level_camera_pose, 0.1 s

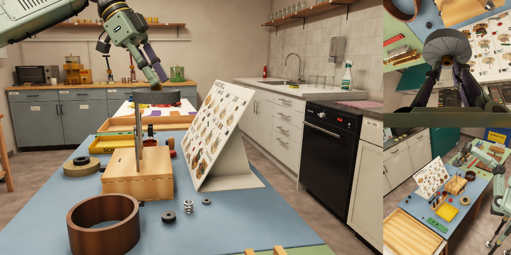R -85 35 608, 50 86 -13, 25 0 97, 24. Base. Camera 337, 0 25 97, 100 1 0
R479509402550586487525500597024 B500500500

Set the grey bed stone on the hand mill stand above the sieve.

R470504414551586491517500599000
